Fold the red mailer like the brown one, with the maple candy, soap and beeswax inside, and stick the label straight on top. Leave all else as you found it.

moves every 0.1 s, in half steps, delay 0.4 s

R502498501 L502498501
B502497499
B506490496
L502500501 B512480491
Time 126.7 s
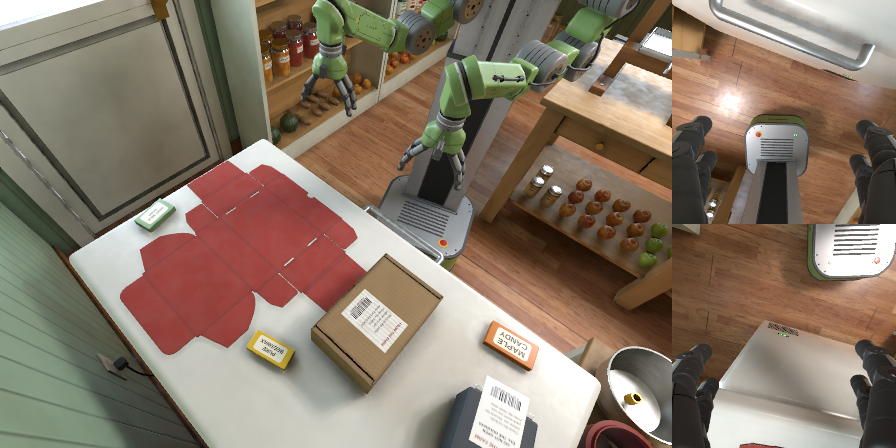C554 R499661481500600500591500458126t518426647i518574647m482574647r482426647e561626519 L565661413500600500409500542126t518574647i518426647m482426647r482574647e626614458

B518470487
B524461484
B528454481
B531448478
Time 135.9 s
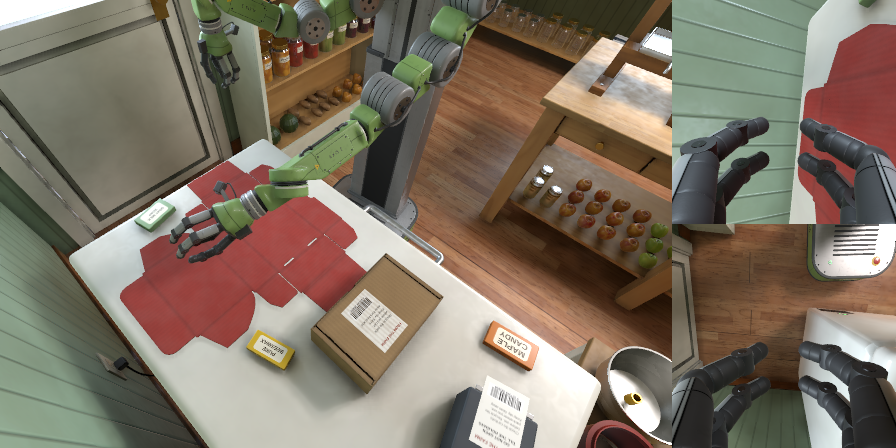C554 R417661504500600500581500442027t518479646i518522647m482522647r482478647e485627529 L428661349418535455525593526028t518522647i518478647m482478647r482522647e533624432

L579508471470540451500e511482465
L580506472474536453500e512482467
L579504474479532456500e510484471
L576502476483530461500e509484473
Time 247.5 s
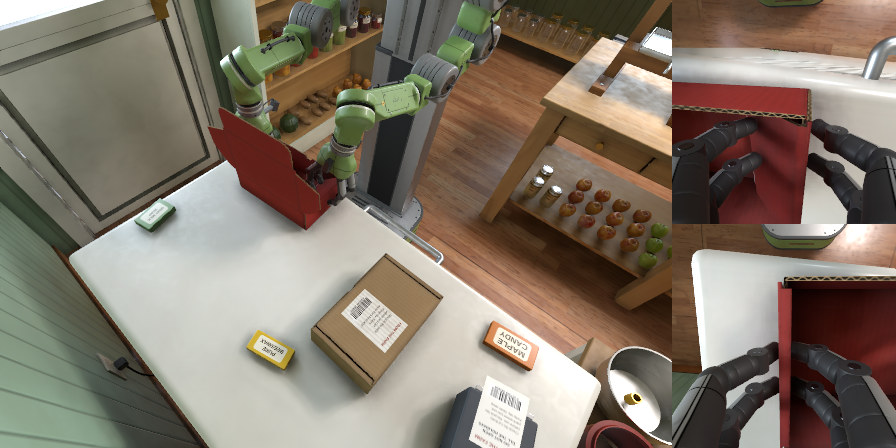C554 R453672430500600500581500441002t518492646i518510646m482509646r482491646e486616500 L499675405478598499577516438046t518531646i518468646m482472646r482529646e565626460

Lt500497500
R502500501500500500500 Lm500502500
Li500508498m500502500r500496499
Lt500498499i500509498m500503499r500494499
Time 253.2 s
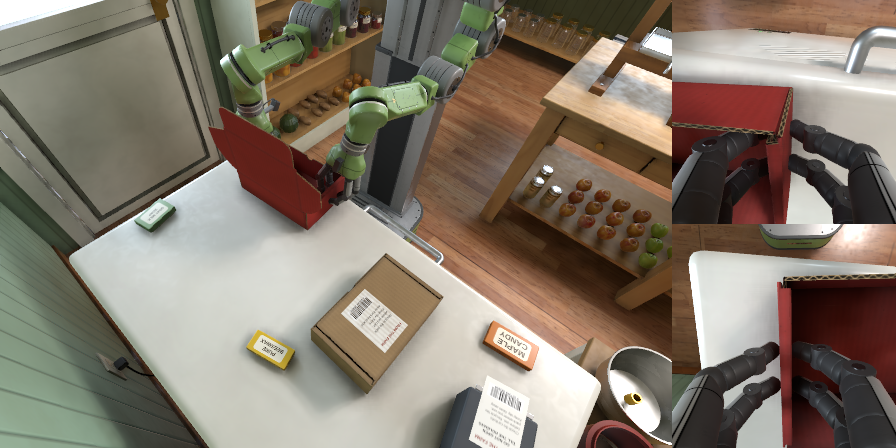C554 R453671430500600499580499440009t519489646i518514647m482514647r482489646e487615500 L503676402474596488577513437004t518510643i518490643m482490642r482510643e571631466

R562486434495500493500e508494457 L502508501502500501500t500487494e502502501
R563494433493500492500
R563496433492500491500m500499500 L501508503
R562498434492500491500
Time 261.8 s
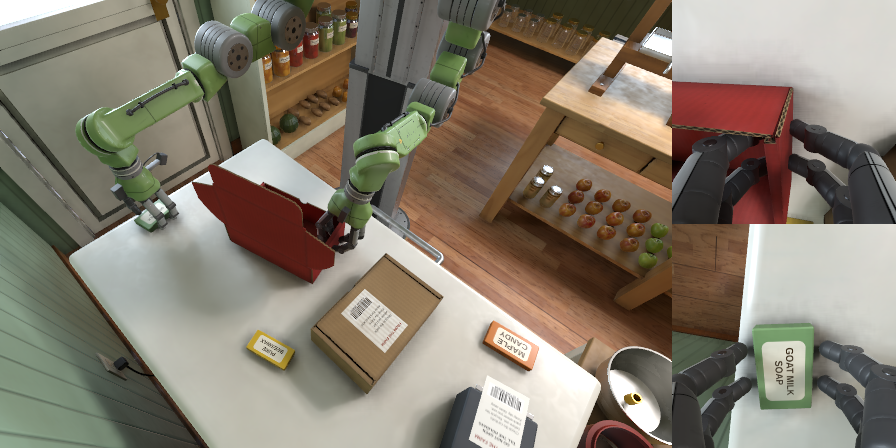C554 R392682389500600500586499449065t519460647i518540647m482540647r482460647e440607449 L505676367473595486584516449005t518511643i518489644m482490643r482510644e562631441

R503500502t500505500i500495500m500495500r500505500
Rt500505500i500495500m500495500r500505500
Rt500506500i500495500m500495500r500505500e504522500
Rt500501500i500499500m500495500r500505500e503522502
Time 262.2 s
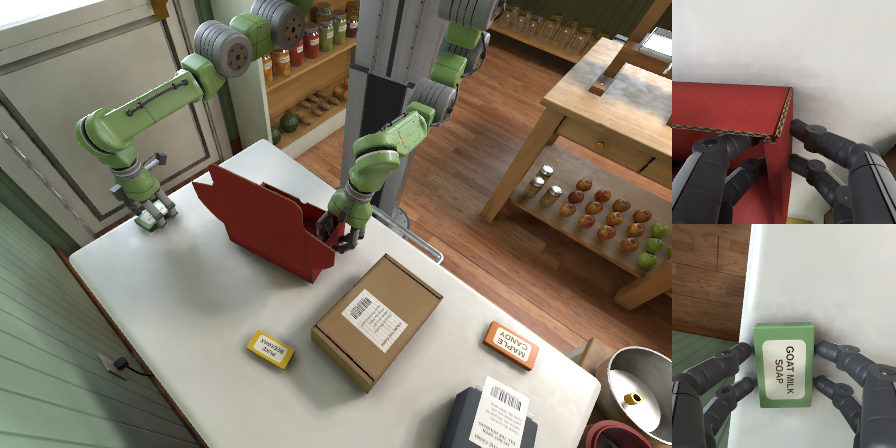C554 R392682388500600500587500450057t519464647i518537647m482537647r482463647e440607448 L505676367473595486584516449005t518511643i518489644m482490643r482510644e562631441

Rt500504499i500495499m500495499r500504499
Rt500508498i500489498m500489498r500510498
R502492504t500512497i500483496m500484496r500516496 Li501507497
R502452504m500484496
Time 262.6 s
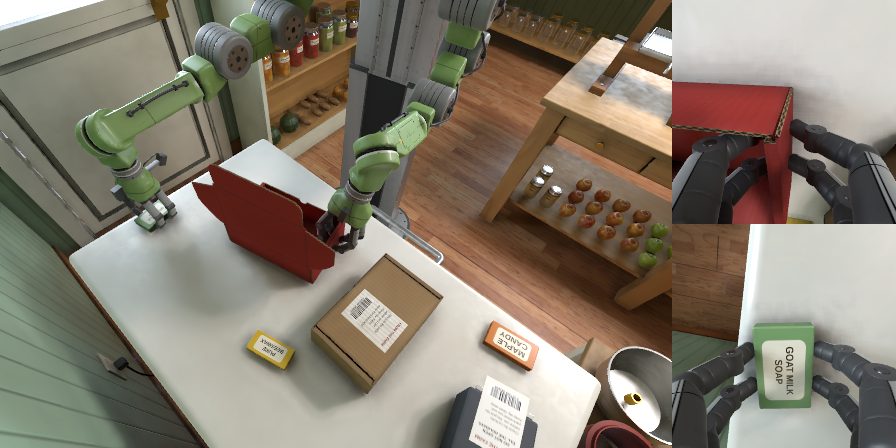C554 R392682388500600500587500450049t519468647i518533647m482533647r482467647e440608448 L505676367473595486584516449005t518511643i518489644m482490643r482510644e562631441

R505410503499500502500
R521394507496500502500e516478512
R542404515495500504500
R567426520492500507500
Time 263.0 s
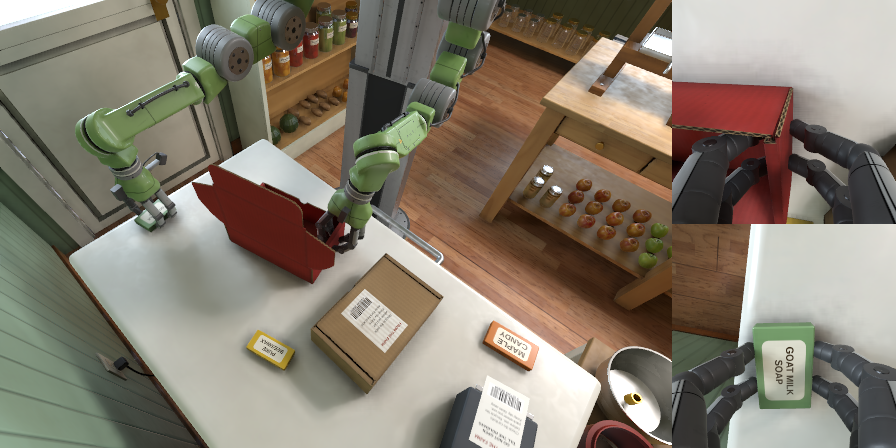C554 R392681388500600501587500450047t519469647i518532647m482532647r482469646e440609448 L505676367473595486584516449005t518511643i518489644m482490643r482510644e562631441

R591450526487498507500
R603470533484498507500 Li501508497
R609484532484500507500 Li501508497
R609492518486500504500 Li501508497
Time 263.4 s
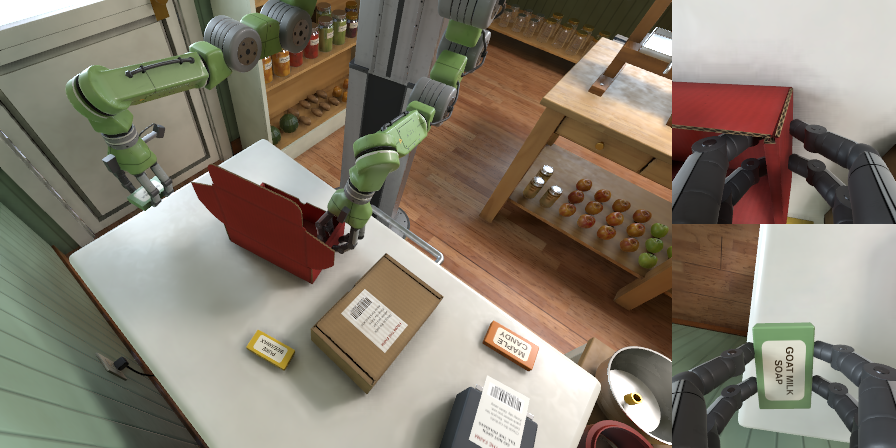C554 R398660390497600497587501450047t519469647i518532646m482532646r482469646e445606452 L505676367473595486584516449005t518511643i518489644m482490643r482510644e562630441

R608496504492498502500e555534536 Le499498497
R606500484498498499500e539530504 Li501508497e498496499
R606500468504498493500e529508482 Li501508497m501513494
R601498456508498491500 Li501508497m501513494
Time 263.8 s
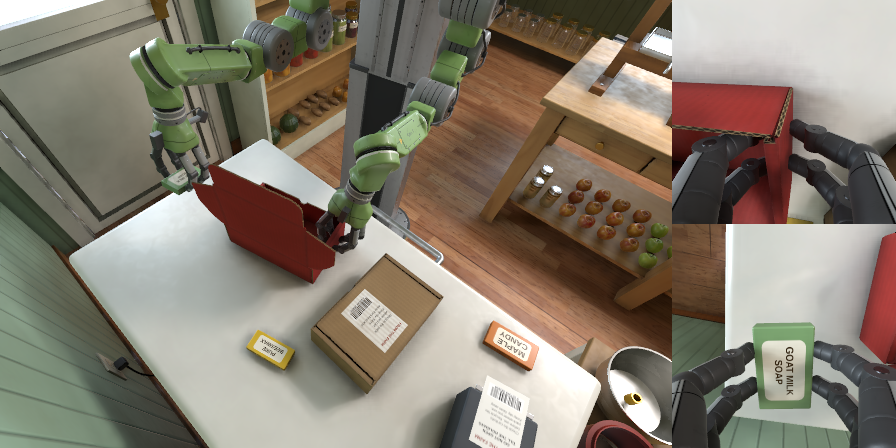C554 R420655396490598485587501450047t519469647i518532646m482532646r482469646e462614467 L505676367473595486584516449005t518511643i518489644m482490643r482510644e562630441

R598498452509498492500 Lm501513494
R598504452511500493500 Lm501513494
R594510452512500491500 Li501507497m501513494
R585528456514500492500 Li501507497m501513494
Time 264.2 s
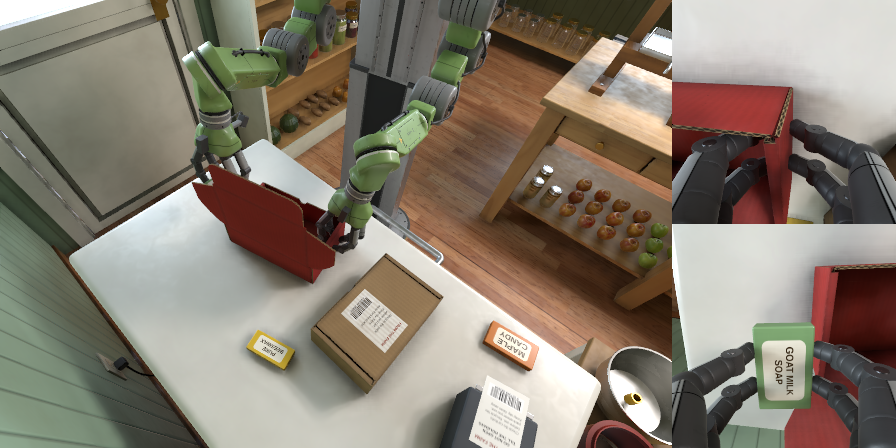C554 R442654391492598484587499451047t519469647i518532646m482532646r482469646e472619470 L505676367473595486584516449005t518511643i518489644m482490643r482510644e562630441

R572550462515500494500e511490469 Lm501513494e498510496
R545570477511500497500 Li501508497m501513494
R517582491 Lm501513494
R502578501 Lm501513494
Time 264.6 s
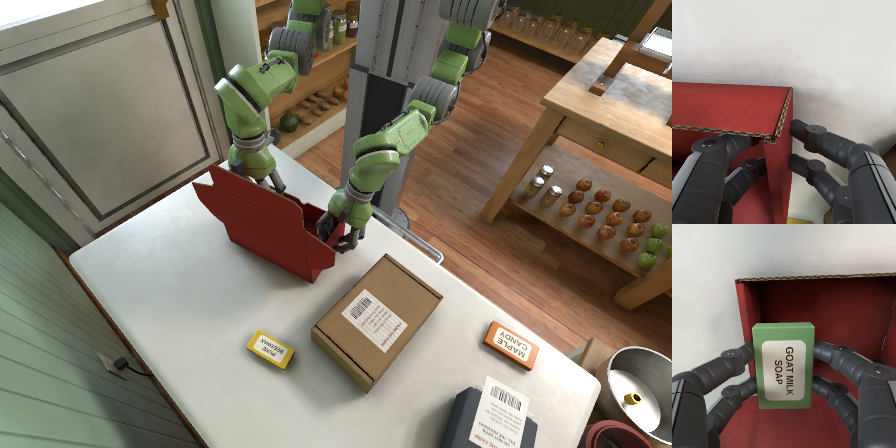C554 R462657380498600494587499451047t519469647i518532646m482532646r482469646e477613460 L505676367473595485584516449005t518511643i518489644m482490643r482510644e562629441

R497568505 Lm501513494
R497546505 Lm501513494
R498528503 Lm501513494
Lm501513494
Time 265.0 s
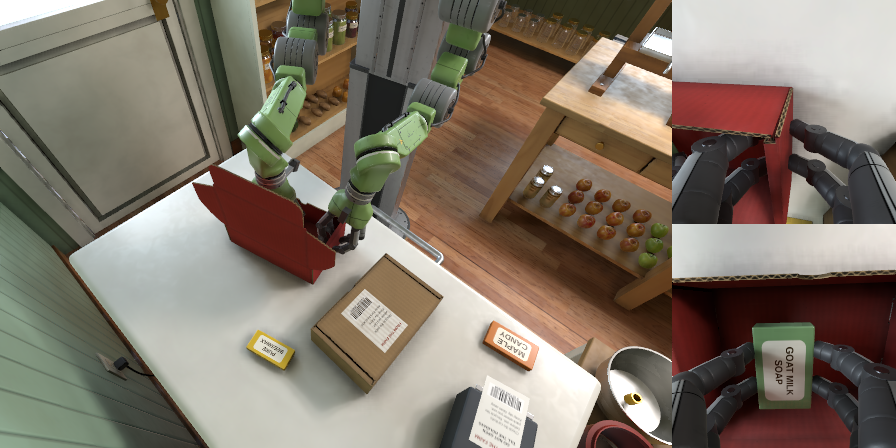C554 R471673376499600501587501451047t519469647i518532646m482532646r482469646e480614452 L505676367473595485584516449005t518511643i518489644m482490643r482510644e562631441

R501502503 Lm501513494r501485492
Lm501513494r501485492
Lm501513494r501485492
Rt500508498i500488498m500489498r500511498 Lt500496498i501506498m501510496r501489495
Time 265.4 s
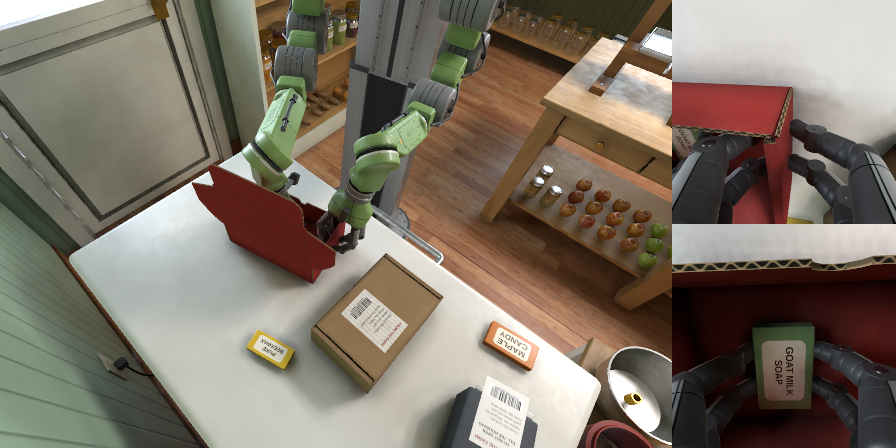C554 R470681376499600500587501451047t519469647i518532646m482531646r482469646e480619453 L505676367473595486584516449005t518511643i518489644m482490643r482510644e562631441

Rt500503499i500496499m500496499r500504499 L501498503t500499500i500502500m500503499r500496499
R498500503t500499500i500501500m500501500r500499500 Lt500501500i500499500m500499500r500501500
Rt500499500i500501500m500501500r500499500 L503498502t500501500i500499500m500499500
Rt500498500i500502500m500501500r500498500 Lt500502500i500498500m500499500r500501500
Rt500498500i500502500m500502500r500498500 L501496503t500502500i500498500m500498500r500502500
R501492503t500494500i500505500m500505500r500495500 L501490503t500507500i500493500m500494500r500507500
R501458503t500494500i500507500m500507500r500494500 L499454502t500514502i500486501m500485502r500514502e494490490
R499422502i500504500m500505500e498466495 L501414498498496499500t500519502i500481501m500480502r500520502e488486481
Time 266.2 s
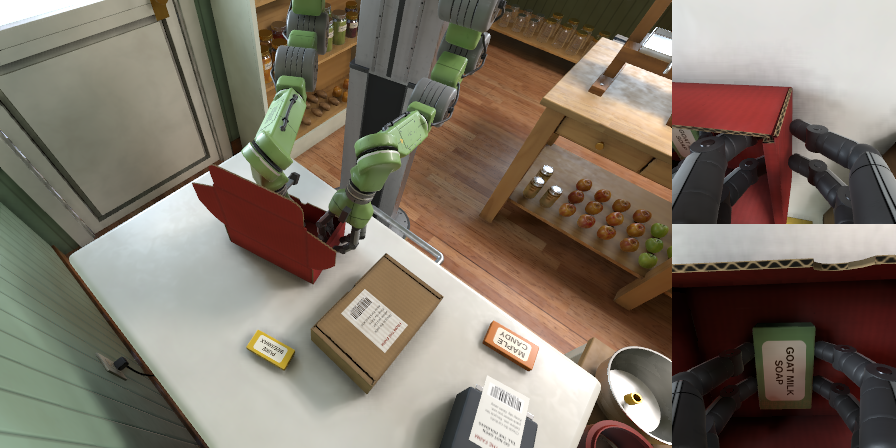C554 R470681376499600500587501451051t519467647i518534646m482534646r482467646e480620453 L505676367473595485584516449009t518512644i518487645m482487644r482512644e562631441

R494406506m500502500e496462495 L508398486496486495500t500521502i500479501m500478502r500522502e481482473
R483412513 L516406472493472492500t500518501i500481501m500482501r500519501e474484465
R456436525501498498500 L520416456488460489500
R431468541 L522426448485454487500m500494500r500507500e473476466
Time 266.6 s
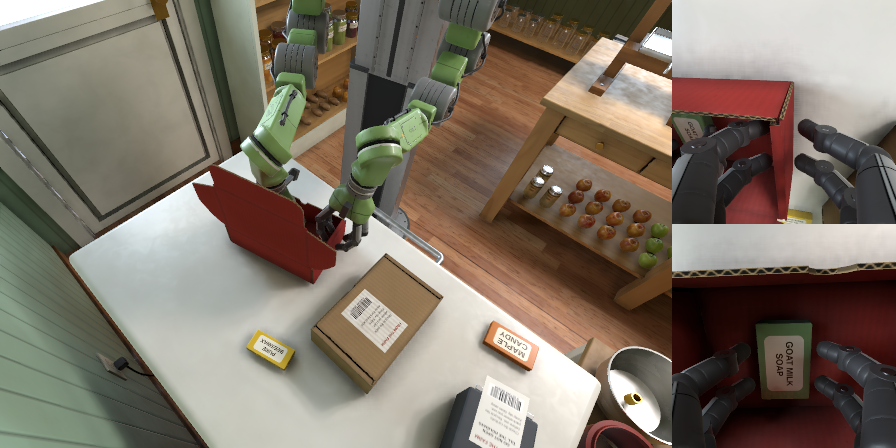C554 R470675376499600500587500451062t519461647i518539646m482539646r482462646e480618453 L505669367473595485584516449029t518523645i518478645m482478645r482521645e562630441

R419492550 L525428448481450489500m500497500r500503500e470478467
R424504549 L525426448478450490500e471476470
R454506532 L525428448477452492500
L528428447473452494500
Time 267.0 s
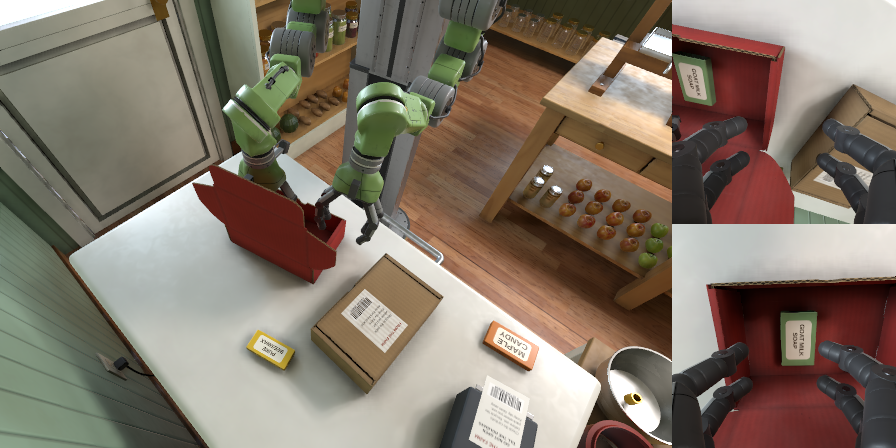C554 R464660380500600500588500452063t519461647i518540646m482540646r482461646e478611454 L509650359484595474595507469070t518543647i518457647m482458647r482542647e558626435

R501500503 L529430445471454495500
L527434449472458496500
L515458469482474499500
hold
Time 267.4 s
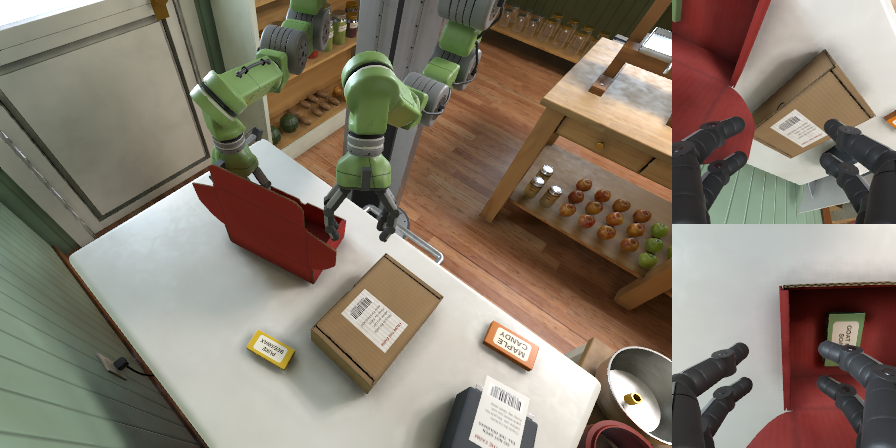C554 R451660388501600500588499452063t519460647i518540646m482540646r482461646e473612460 L515634347503590456600499505072t518544647i518456647m482456647r482544647e552620428

R501498503 L501498503
L502498505498500499500
hold
hold
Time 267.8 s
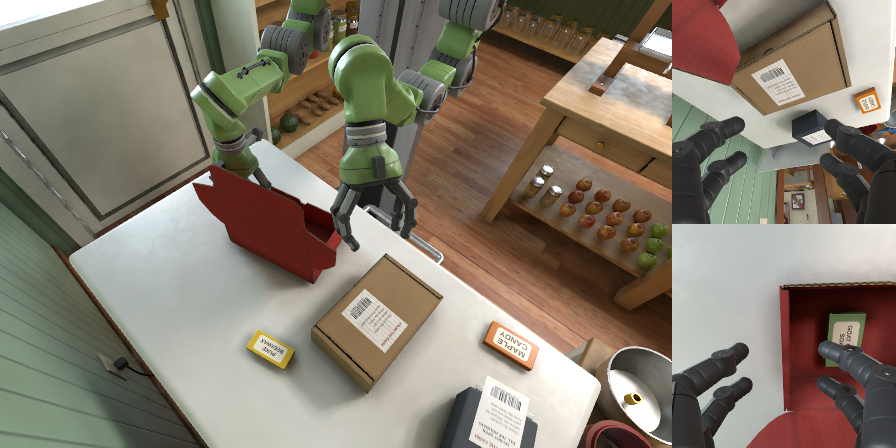C554 R451660387500600500588500452063t519460647i518540646m482540646r482461646e473612460 L519623337517582446595500530072t518544647i518456647m482456647r482544647e547615423

hold
hold
hold
R499500502
hold
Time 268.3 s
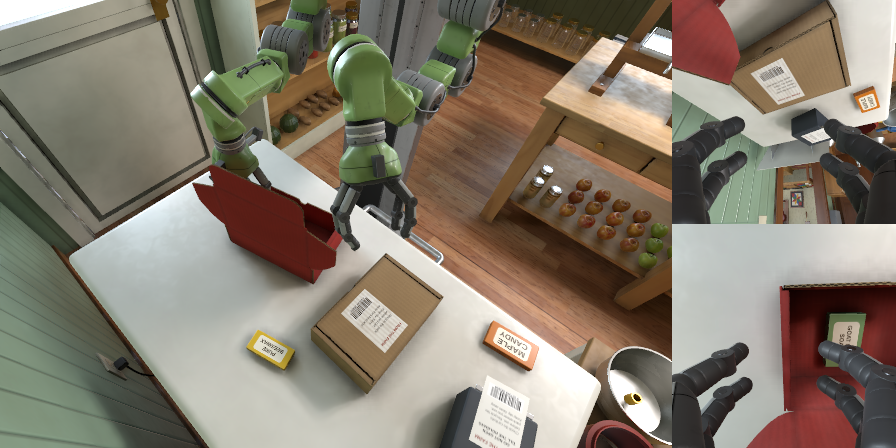C554 R451660387500600500588500452063t519460647i518540646m482540646r482461646e473612460 L520623337517582445595500530072t518544647i518456647m482456647r482544647e547616423

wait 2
R503520502t500505500i500495500m500495500r500505500 L538512489507492508500t500503500i500497500m500497500r500503500
R503540502 L576528476513484514500
R504548500t500505500i500495500m500495500r500505500 L593534470515480518500i500498500m500498500
R504544500t500505500i500495500m500495500r500505500 L593534470515480518500
R503526502500498500500t500505500i500495500m500495500r500505500 L592534472516480516500
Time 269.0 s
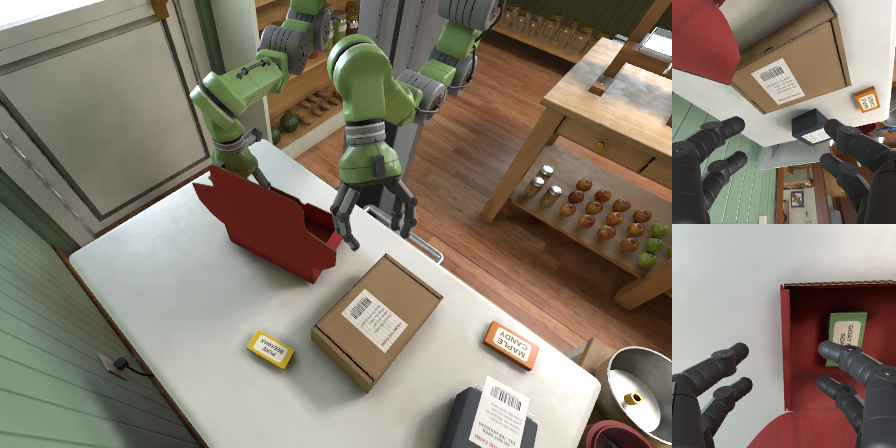C554 R451661387500600500588500452063t519461647i518540646m482540646r482461646e472612460 L520624337517582446595500530072t518544647i518456647m482456647r482544647e547616423

R501508503t500505500i500495500m500495500r500505500 L589532472517480514500
Rt500505500i500495500m500495500r500505500 L589530472515480513500
Rt500505500i500495500m500495500r500505500 L589532472515480513500
Rt500505500i500495500m500495500r500505500 L589534472516480512500
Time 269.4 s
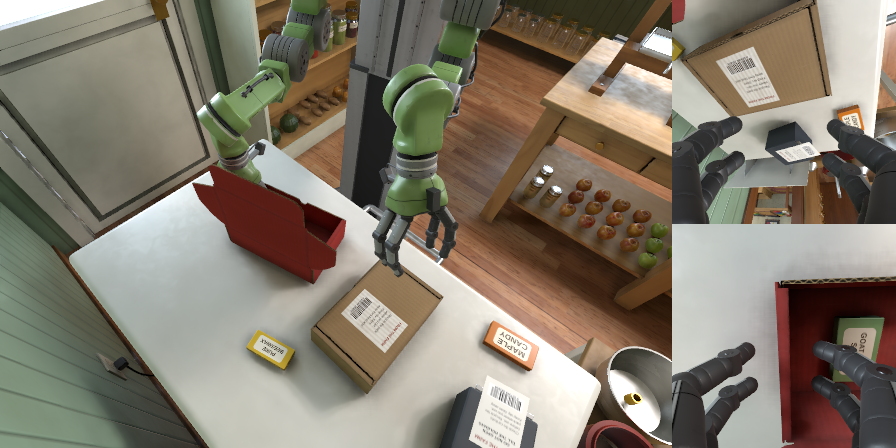C554 R451671387500600501588500452050t519467647i518533646m482534647r482467646e473618461 L539632331513590458589508545077t518547647i518454647m482454647r482547647e555615419

Rt500505500i500495500m500495500r500505500 L590532471516478512500
Rt500505500i500495500m500495500r500505500 L590532471517478510500
Rt500505500i500495500m500495500r500505500 L589532472517478510500
Rt500505500i500495500m500495500r500505500 L587532471516478509500
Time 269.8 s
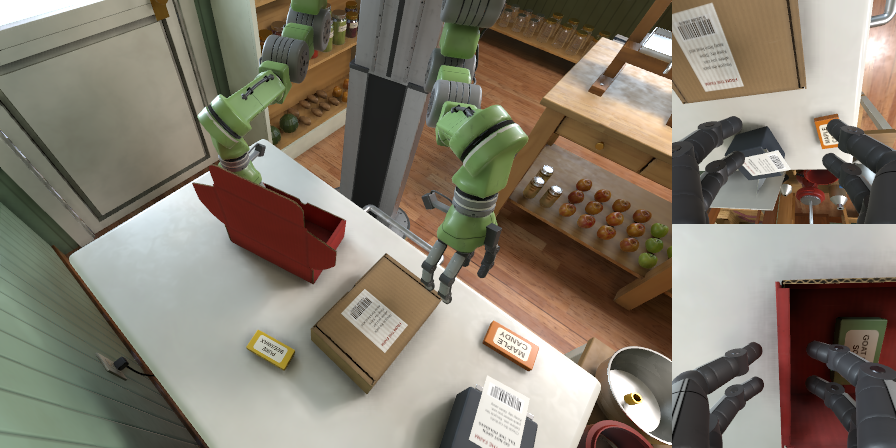C554 R451671387500600500588500453038t519474647i518528646m482528647r482473646e473618461 L559639324509596472580510559077t518547647i518454647m482454647r482547647e564612412

Rt500505500i500495500m500495500r500505500 L586534473517478507500
Rt500505500i500495500m500495500r500505500 L584540474515480506500
Rt500505500i500495500m500495500r500505500 L576550476513482505500
Rt500505500i500495500m500495500r500505500 L549568486510488503500
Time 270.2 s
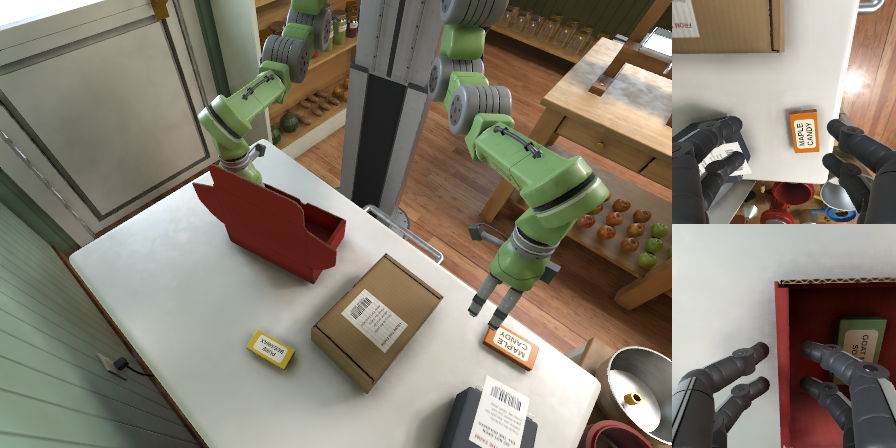C554 R451671387500600500588500453026t519480647i518522646m482522647r482478646e473618461 L578647318504599487568507573077t518547647i518454647m482454647r482547647e573607402

Rt500505500i500495500m500495500r500505500 L524578495
Rt500502500i500495500m500495500r500505500e499498497 L504554500498498499500e501536494
Rt500499500i500495500m500495500r500505500 L496518502
Ri500499500m500499500r500505500
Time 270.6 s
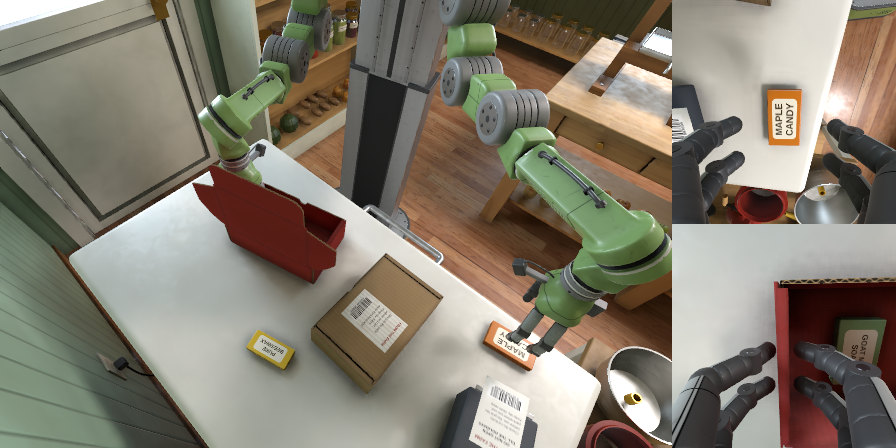C554 R452671387500600500588500453014t519486647i518516646m482516647r482484646e473618461 L596657312500600500557501582077t518547647i518454647m482454647r482547647e583601390

Rt500505498i500495498m500495498r500505498
Rt500513495i500484492m500484492r500516492
Rt500519491i500474486m500474486r500525486
Rt500520490i500472484m500471484r500527484
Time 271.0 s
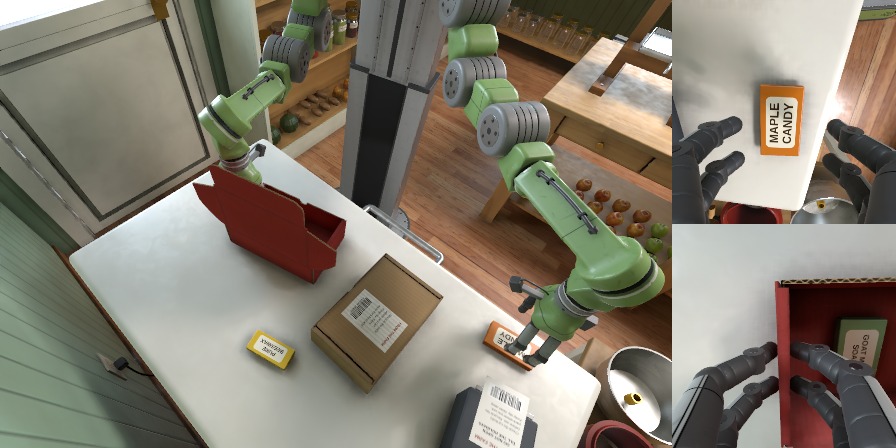C554 R451671387500600500588500453008t519488647i518512647m482512647r482488647e473618461 L597667311499600500555500583077t518547647i518454647m482454647r482547647e585606388

Rt500519490 L498496503
Rm500473485
hold
hold
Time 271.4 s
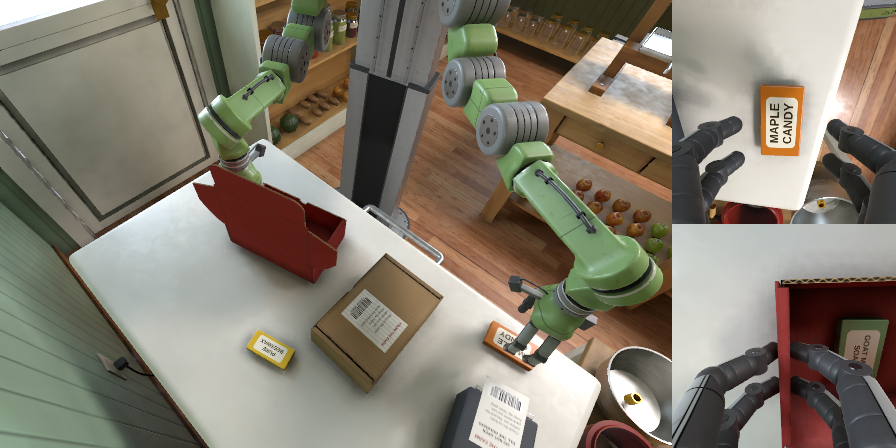C554 R452671387500600501588500453004t519491646i518510646m482510646r482491646e473618461 L597667311500600500556500583077t518547647i518454647m482454647r482547647e584606388

L497532501501502498500t500495500i500505500m500504500r500495500
L497562498i500506500m500506500
L498558499t500498500i500502500m500502500r500498500
L499536502t500498500i500502500m500502500r500498500
L498526503t500499500i500501500
L499524506
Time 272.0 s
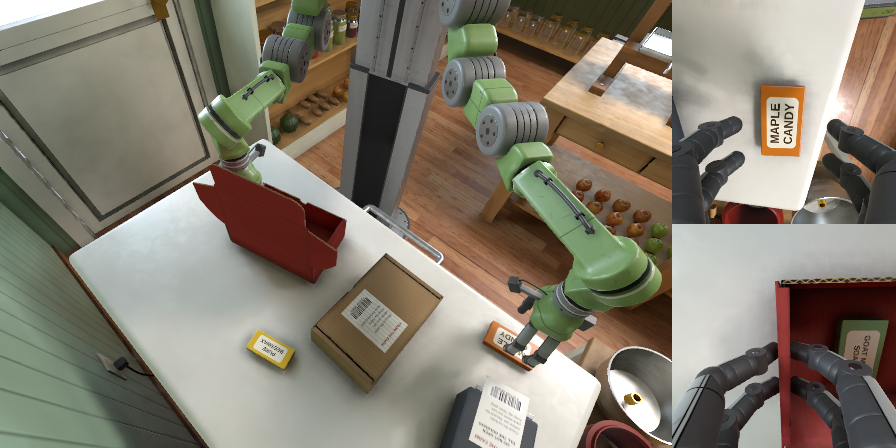C554 R452671387500600501588500453004t519491646i518510646m482510646r482491646e473618461 L597670311500600500556500583076t518546647i518454647m482454647r482546647e584607388

L500512504
L498504503
hold
hold
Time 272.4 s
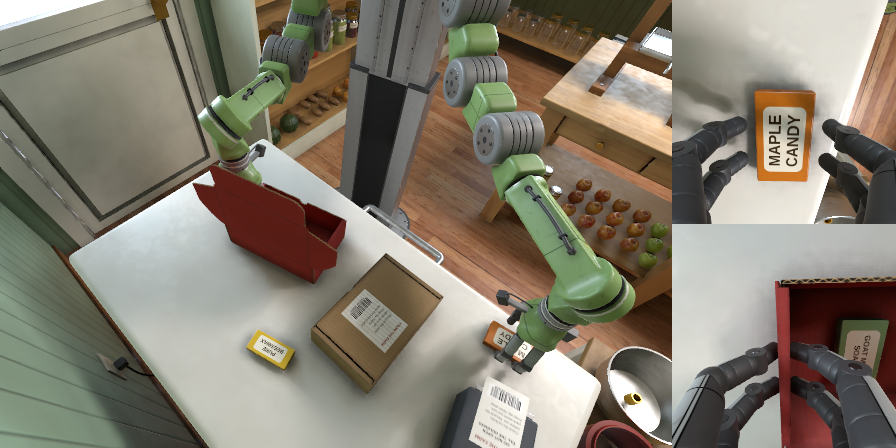C554 R452671387500600501588500453004t519491646i518510646m482510646r482491646e473618461 L597680311500600501556499583068t518542647i518458647m482458647r482542647e584610387

L500496504
hold
Lt500495500i500505500m500505500r500495500
hold
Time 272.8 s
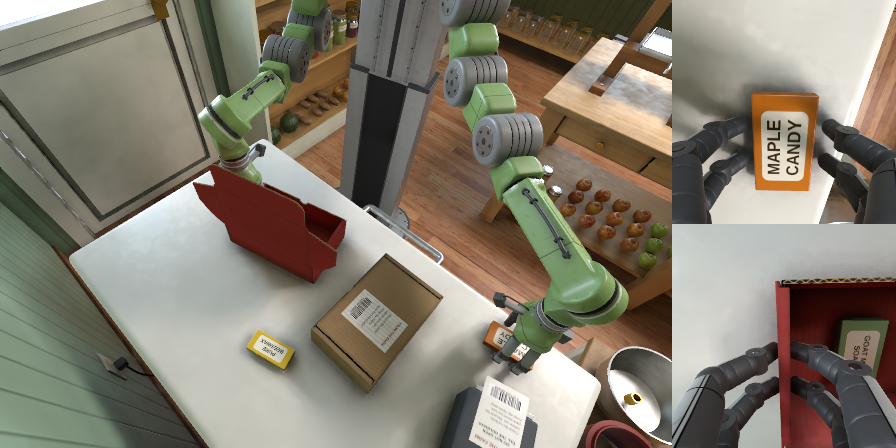C554 R451671387500600501588500453004t519491646i518510646m482510646r482491646e473618461 L597682310500600501556499583067t518542647i518459647m482458647r482542647e584611387

Lt500495500i500505500m500505500r500495500
Lt500495500i500505500m500505500r500495500
Lt500495500i500505500m500505500r500495500
L501496503497502501500t500495500i500505500m500505500r500495500
Lt500499500i500501500m500501500r500499500
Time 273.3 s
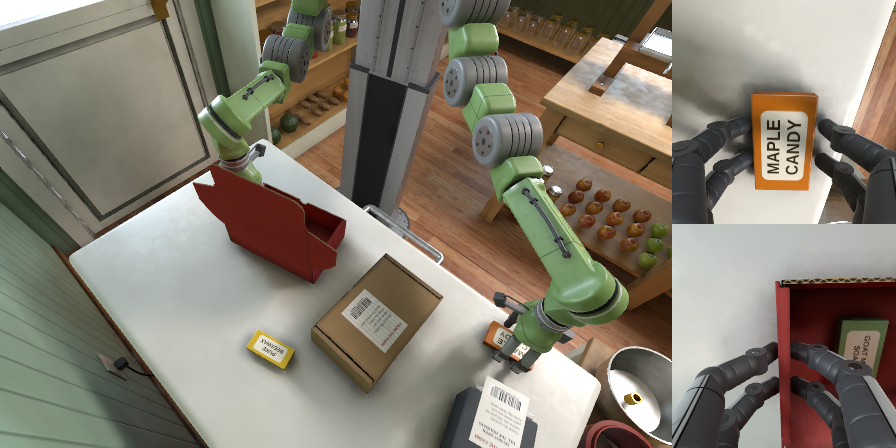C554 R452671387500600501588500453004t519491646i518510646m482510646r482491646e473618461 L597682311500600500556499583059t518538647i518462647m482462647r482538647e584611387

L498496503500500500500t500496499i500507499m500507499r500494499
Lt500492498i500513497m500513497r500488497
Lt500489497i500517496m500517496r500484496
R496498500r500526486 L500472504t500489498
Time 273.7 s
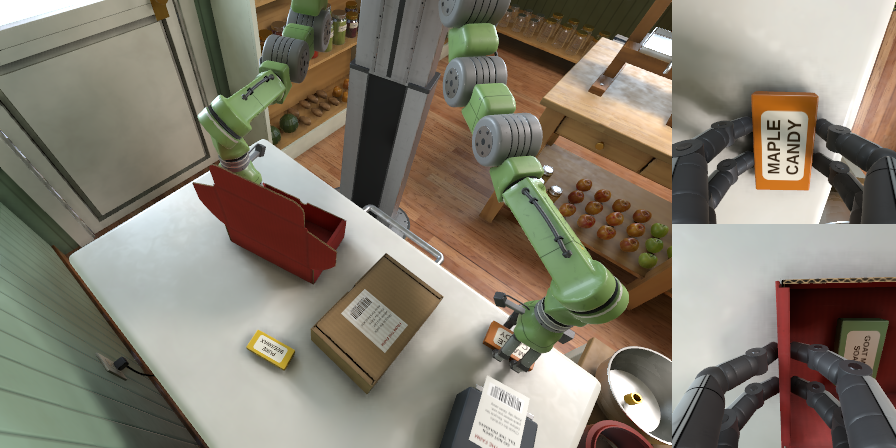C554 R451671387500600501588500453004t519491646i518510646m482510646r482491646e473618461 L597682310500600500557500582053t518534647i518465647m482465647r482534647e584612387

R486498497498494499500 L500430504m500515497
R478496494497490501500 L493400508500502500500r500485497
R476496493499490502500 L480396514500506500500
R477498492500492500500 L459416527500514500500
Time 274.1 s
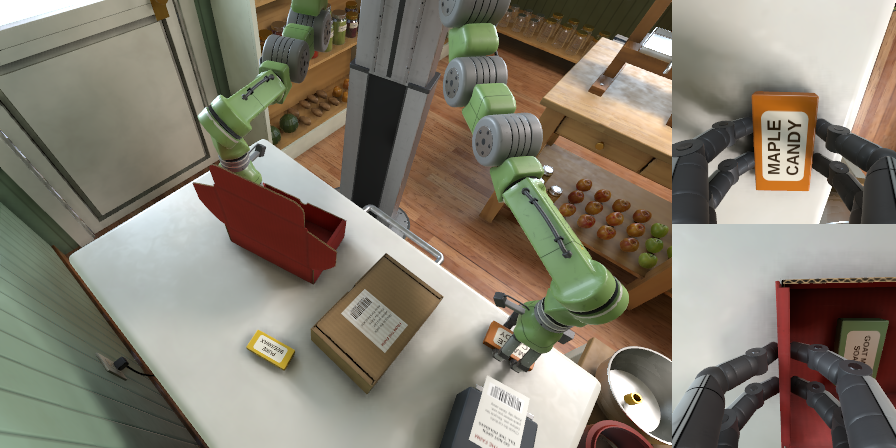C554 R451671387500600501588500453004t519491646i518510646m482510646r482491646e473618461 L597682311500600500557500582051t518533646i518467646m482467646r482533646e584611387

R475498491500492500500 L431448544500522500500
R475498491499490502500e493496489 L412476554503528499500e458520541
R477498492497490501500e488502484 L406488557503530499500e474512517
R483496493498492499500 L406492557502532501500
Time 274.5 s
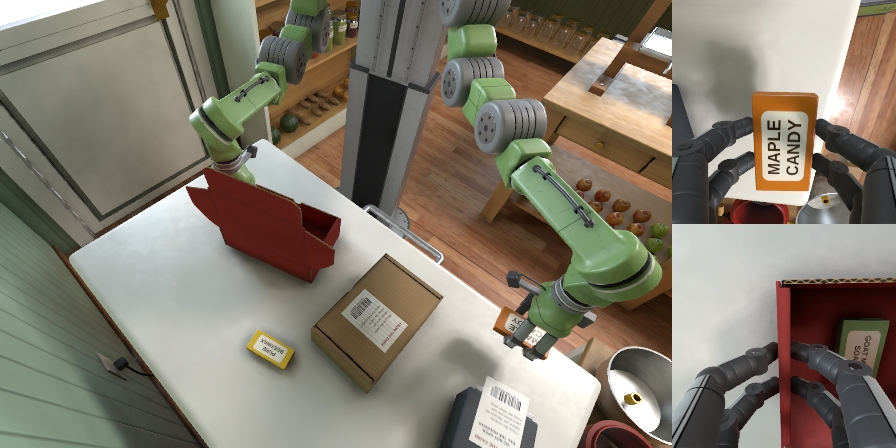C554 R447671385500600500591500458003t519491646i518510646m482510646r482491646e471618459 L594662312500600499559501580050t518533646i518467646m482467646r482533646e583605389

L405494559500532500500
L406496560502532501500
L407494558502532501500
L406496557502532501500
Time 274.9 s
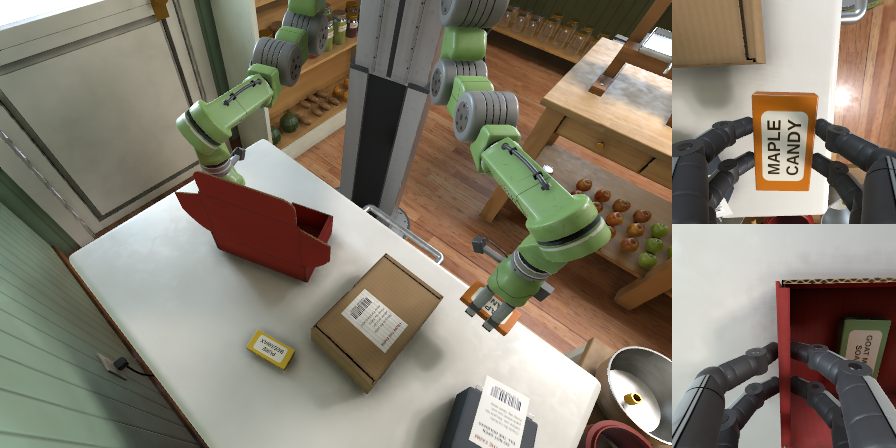C554 R442671382500600500594500465003t519491646i518510646m482510646r482491646e468617455 L576657322500600499575500566050t518533646i518467646m482467646r482533646e575607398

L404496556502532501500
L404496556502530501500
L406496557503530499500
L406494557503532499500
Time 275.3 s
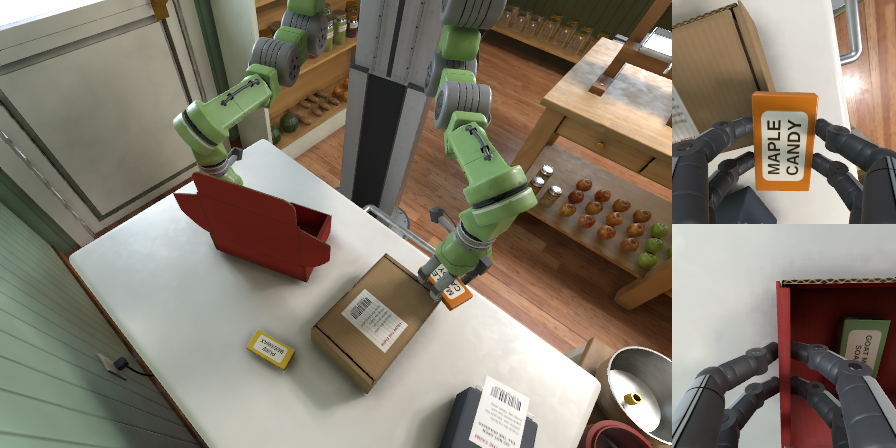C554 R442671382500600500594500466003t519491646i518510646m482510646r482491646e468617455 L556656334500600499588500547050t518533646i518467646m482467646r482533646e567610409

R500498504 L406494557502532501500
L406496557502532501500
L407496558502532501500
L408494556501530503500
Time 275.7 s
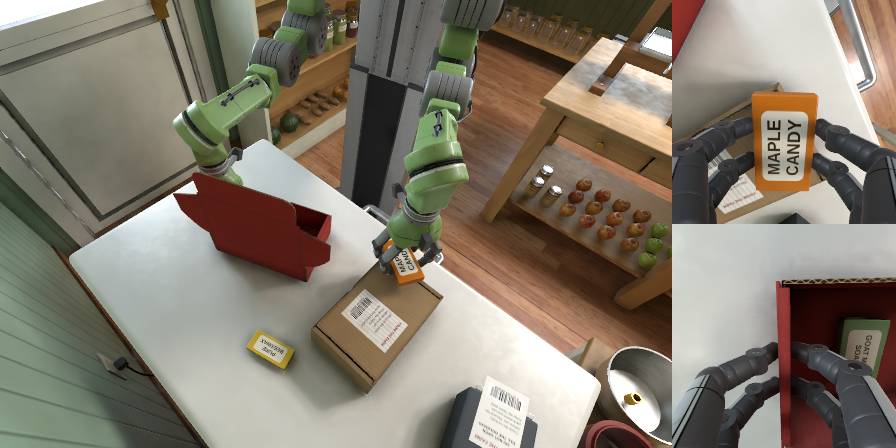C554 R442671382500600500594500466003t519491646i518510646m482510646r482491646e468617454 L536655346501600499597499526050t518533646i518467646m482467646r482533646e560611417

L408494556501530503500
L407494555500532500500
L407494555500532500500
Rt500519489r500525486 L430496543502524501500
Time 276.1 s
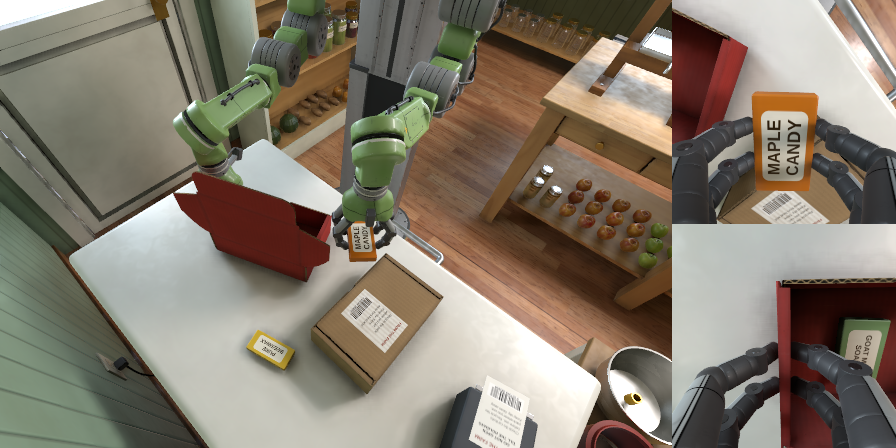C554 R442671382500600500594500466003t519491646i518510646m482510646r482491646e468617455 L515654358501600500600499502050t518533646i518467646m482467646r482533646e553610423

L469498522
L496498507
hold
hold
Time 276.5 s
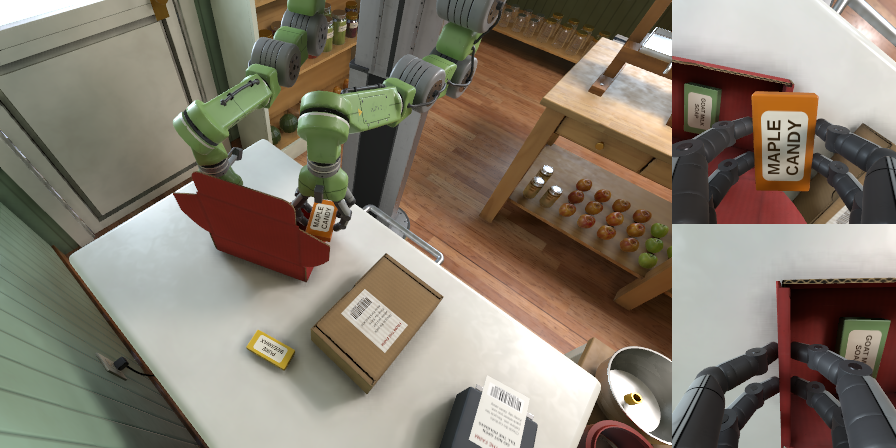C554 R442671382500600500594500466003t519491646i518510646m482510646r482491646e468617455 L495654369501600499598499479050t518533646i518467646m482467646r482533646e546609426

R502498501 L502498501
hold
B499505493
B499514482
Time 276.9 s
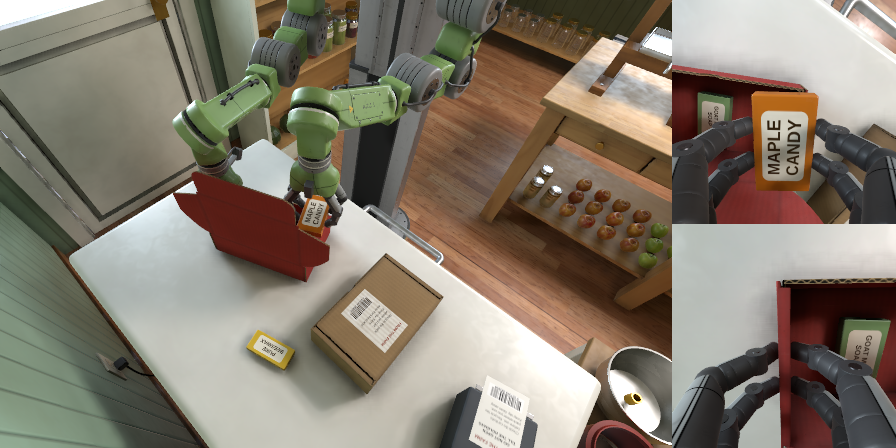C554 R442671382500600500594500466003t519491645i518511646m482510646r482491646e468617455 L493654371500600500597500477050t518533646i518467646m482467646r482533646e544609426

B499524469
B498533457
B498542447
B498548438
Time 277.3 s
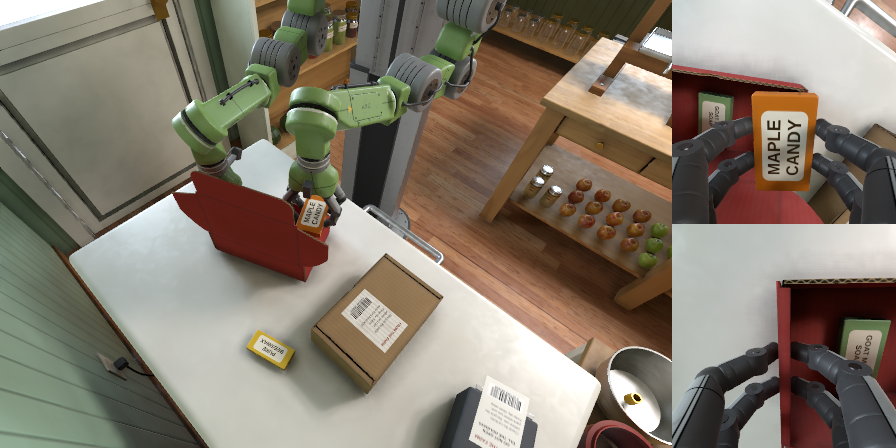C554 R441671383501600500594499465003t519491645i518511646m482510646r482491646e468617455 L492654371500600500597500476050t518533646i518467646m482467646r482533646e544609426

B499553431
B499557426
B499559424
B499558424
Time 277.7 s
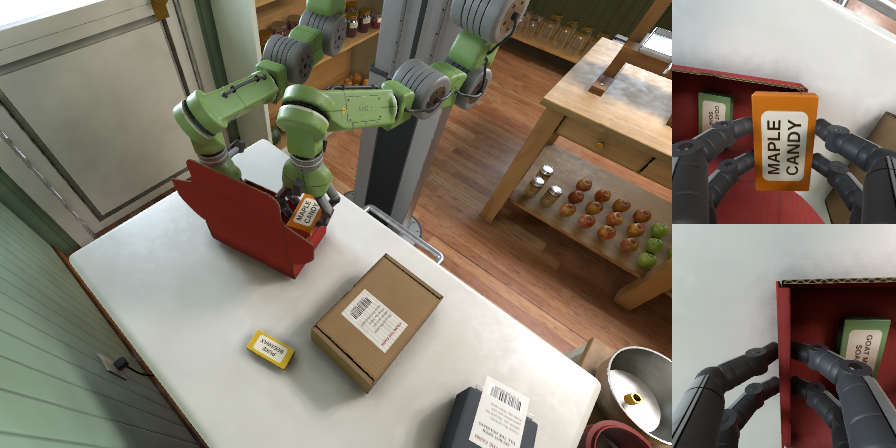C554 R440671390500600500588500452003t519491645i518510646m482510646r482491646e475617458 L489654371500600500593500462050t518533646i518467646m482467646r482533646e547609420

L503498499 B499556426
B499553430
B499548437
B499541446
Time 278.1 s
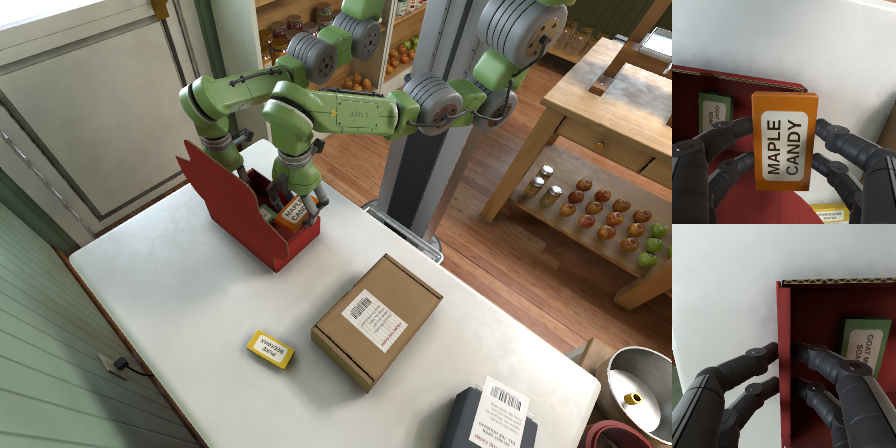C554 R440671403500600500575500434003t519491645i518510646m482510646r482491646e489617460 L483654373500600500582500443050t518533646i518467646m482467646r482533646e551609408

B498534456
B498525468
B499515480
hold
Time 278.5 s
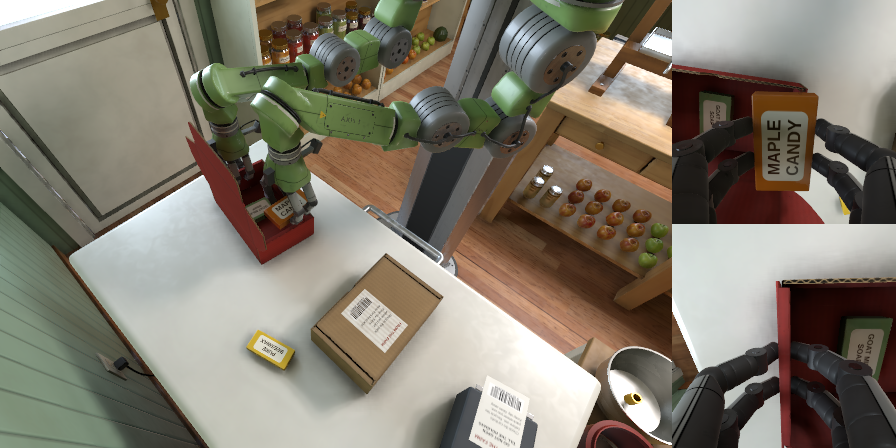C554 R442671413500600500560500420003t519491645i518510646m482510646r482491646e502617460 L479654375500600500569500427050t518533646i518467646m482467646r482533646e551609396

hold
hold
hold
hold
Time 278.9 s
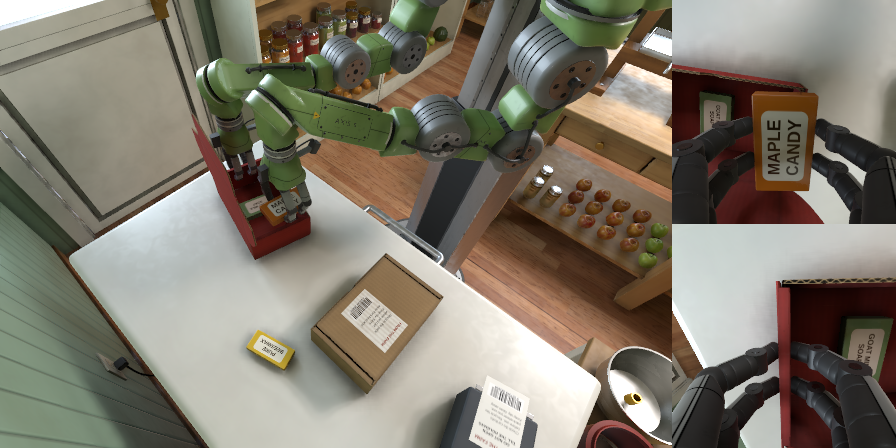C554 R444671417500600500553500415003t519491645i518510646m482510646r482491646e509617459 L477654377500600500562500422050t518533646i518467646m482467646r482533646e551609390

hold
hold
hold
hold
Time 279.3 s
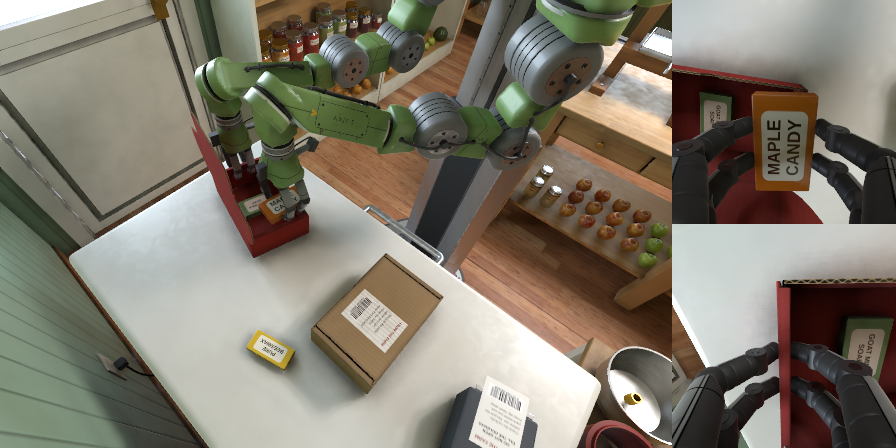C554 R443671419500600500553500415003t519491645i518511646m482510646r482491646e508617459 L476654378500600500562500422050t518533646i518467646m482467646r482533646e551609390

Rt500518490i500474486m500474486r500524488
Rt500509496i500487494m500487494r500512495
Rt500499500i500499500m500499500r500501500
Ri500501500m500501500r500499500
